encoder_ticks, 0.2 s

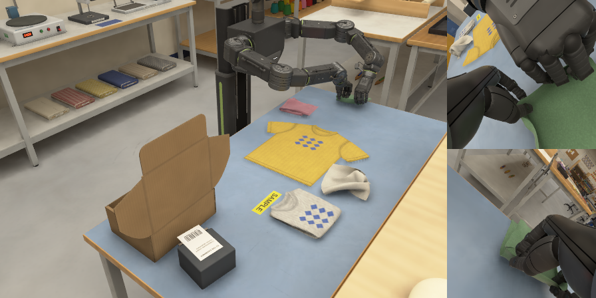R joints 83 18 -94 87 102 -46 -28, 485 97 30, 0 8 -100, 0 100 8, 0, tips 13 28 105, 17 40 105, 4 41 105, -11 39 102, -23 40 92. L joints 90 31 -102 72 122 -60 -60, 576 99 29, 0 8 -100, 0 100 8, 0, tips 15 -34 104, 17 -47 105, 2 -40 106, -11 -38 102, -23 -40 92. Torso joints 612. Base. Camera 1201 -1581 882, -56 63 -55, 76 65 -4
2995,2249,981,3042,3204,1530,1730,0,13,28,105,17,40,105,4,41,105,-11,39,102,-23,40,92,3075,2401,893,2865,3435,1366,1369,0,15,-34,104,17,-47,105,2,-40,106,-11,-38,102,-23,-40,92,612,0,0,2048

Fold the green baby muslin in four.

2971,2321,1000,3087,3220,1532,1688,0,15,50,97,16,28,99,4,37,102,-11,39,102,-23,40,92,3082,2343,883,2846,3408,1371,1420,0,15,-52,96,17,-39,102,4,-34,102,-11,-38,102,-23,-40,92,612,0,0,2048
